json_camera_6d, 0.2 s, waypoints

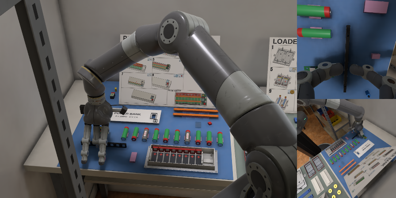R -169 154 1256, 4 85 53, -15 53 -83, 12, tips 0 -19 158, 30 124 157, 0 17 160, -30 125 157. Base. Camera 860, -5 -82 -57
{"arm": {"position": [-0.169, 0.154, 1.256], "rotation": [0.987, 0.044, -0.153, -0.153, 0.530, -0.834], "gripper": 0.012, "thumb": [0.000, -0.019, 0.158], "index": [0.030, 0.124, 0.157], "middle": [0.000, 0.017, 0.160], "ring": [-0.030, 0.125, 0.157]}, "base": [0.000, 0.000, 0.000]}

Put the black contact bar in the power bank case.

{"arm": {"position": [-0.167, 0.160, 1.260], "rotation": [0.987, 0.044, -0.153, -0.152, 0.530, -0.834], "gripper": 0.012, "thumb": [0.000, -0.018, 0.158], "index": [0.030, 0.124, 0.158], "middle": [0.000, 0.017, 0.160], "ring": [-0.030, 0.125, 0.157]}, "base": [0.000, 0.000, 0.000]}
